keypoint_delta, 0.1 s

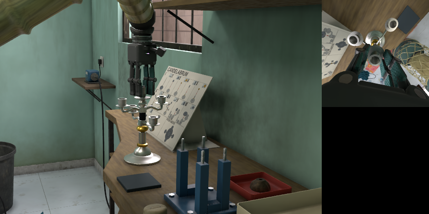R -57 201 1267, 1 100 0, -76 0 -65, 38. Camera 1259, 0 20 98, 100 -1 0

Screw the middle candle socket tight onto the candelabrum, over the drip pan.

R500501499479500518523500486
